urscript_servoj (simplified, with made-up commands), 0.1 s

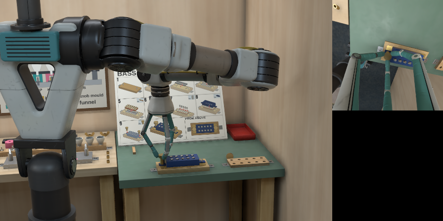R joints 61 63 -82 133 68 -86 162, 417 -234 54, 0 0 -100, -3 -100 0, 19, tips 0 -16 198, 14 8 199, -14 8 199. Torso joints 439. Base. Camera -1154 -473 653, 95 13 -27, 13 -99 -3
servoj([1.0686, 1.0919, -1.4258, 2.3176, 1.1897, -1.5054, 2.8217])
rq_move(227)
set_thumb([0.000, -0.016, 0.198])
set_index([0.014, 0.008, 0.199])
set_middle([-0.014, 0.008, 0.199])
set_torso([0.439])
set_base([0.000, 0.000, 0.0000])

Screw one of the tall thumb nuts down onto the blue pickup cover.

servoj([1.0685, 1.0920, -1.4260, 2.3171, 1.1898, -1.5045, 2.8215])
rq_move(218)
set_thumb([0.000, -0.019, 0.199])
set_index([0.017, 0.010, 0.199])
set_middle([-0.017, 0.010, 0.199])
set_base([0.000, 0.000, 0.0001])
